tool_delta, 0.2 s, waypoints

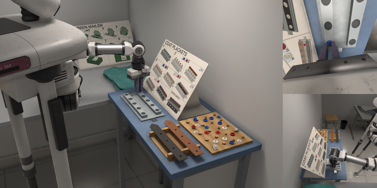R -19 704 1415, 1 100 -1, -84 0 -55, 13. Camera 741, 0 46 89, 100 1 0

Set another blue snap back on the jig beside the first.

R502500487500499501500
